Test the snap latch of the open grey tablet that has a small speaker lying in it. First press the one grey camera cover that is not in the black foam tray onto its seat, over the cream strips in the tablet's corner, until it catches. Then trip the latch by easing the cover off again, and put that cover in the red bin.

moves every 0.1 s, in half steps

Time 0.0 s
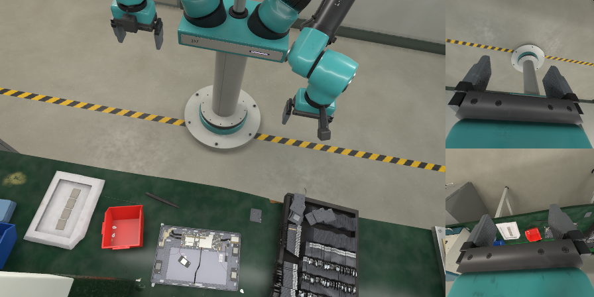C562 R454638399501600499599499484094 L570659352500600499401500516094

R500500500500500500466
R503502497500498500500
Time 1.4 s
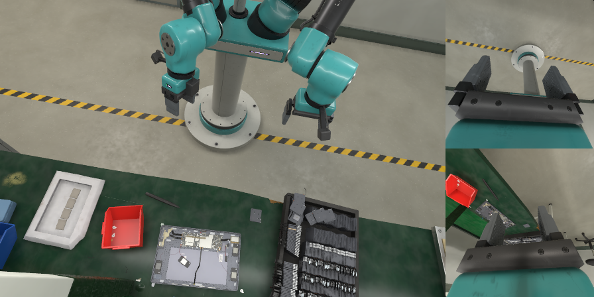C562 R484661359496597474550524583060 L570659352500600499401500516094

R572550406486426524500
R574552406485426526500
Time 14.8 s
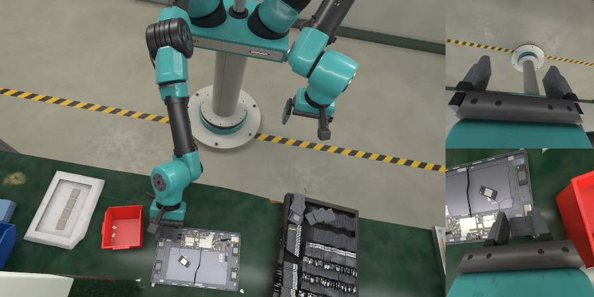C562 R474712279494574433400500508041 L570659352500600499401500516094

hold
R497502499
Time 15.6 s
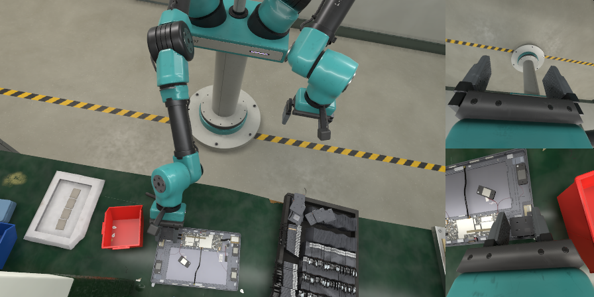C562 R473714278494574433400500508041 L570659352500600499401500516094

hold
R500504500500500500510
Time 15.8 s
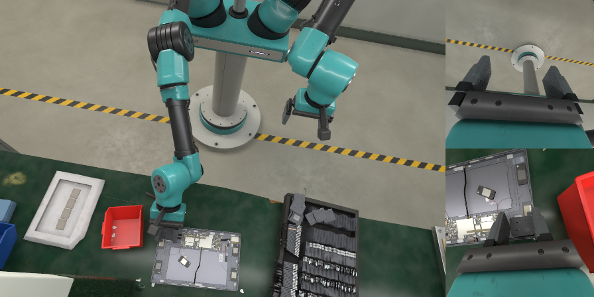C562 R473714278494574433400500508041 L570659352500600499401500516094

R500504500502500499506
hold
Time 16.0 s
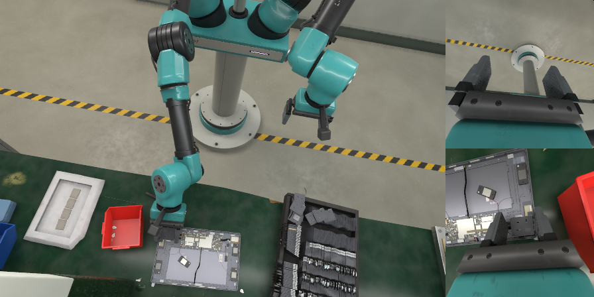C562 R473714278494575434400499508047 L570659352500600499401500516094

hold
hold
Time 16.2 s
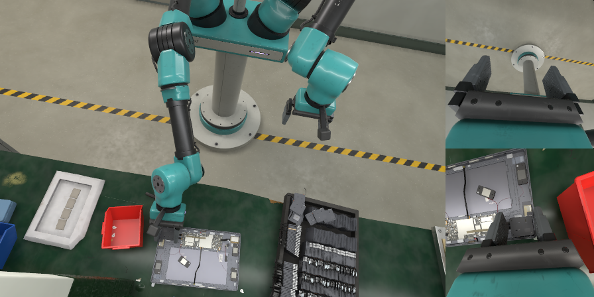C562 R473714278494575434400500508047 L570659352500600499401500516094

R500496500
R500488500
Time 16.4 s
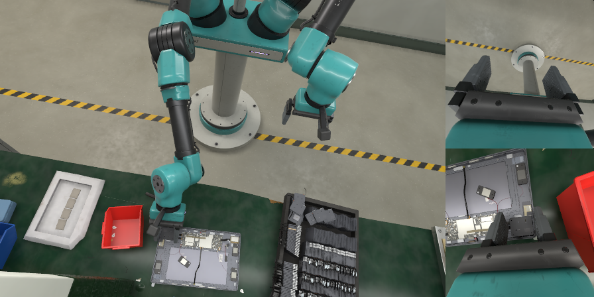C562 R473713278494575434400500508047 L570659352500600499401500516094

R502486499
hold
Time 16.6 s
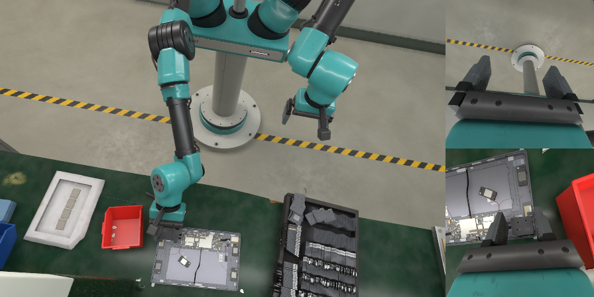C562 R473712278494575434400500508047 L570659352500600499401500516094

R500498500
R500498500498500501471
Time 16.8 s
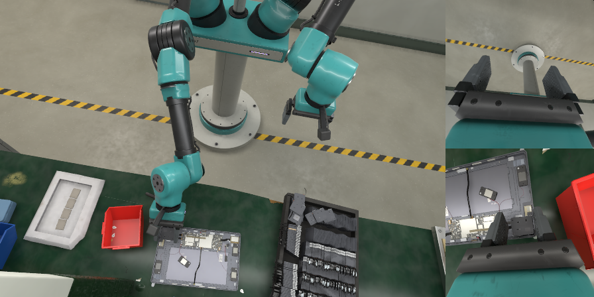C562 R473712278494575434400500508047 L570659352500600499401500516094

hold
hold
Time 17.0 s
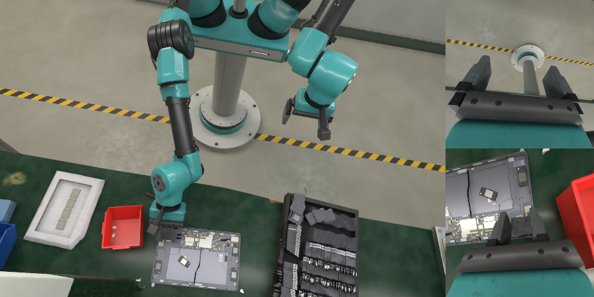C562 R473712278494574433400499508030 L570659352500600499401500516094

hold
hold
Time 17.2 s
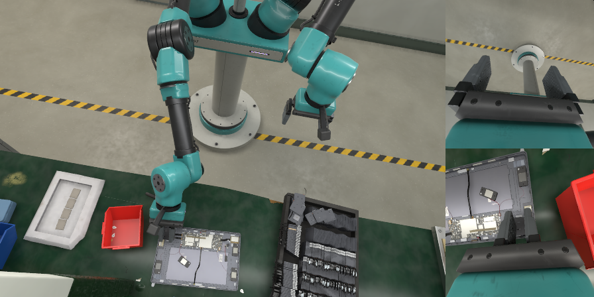C562 R473712278494574433400500508018 L570659352500600499401500516094

hold
R500502500
R500508500
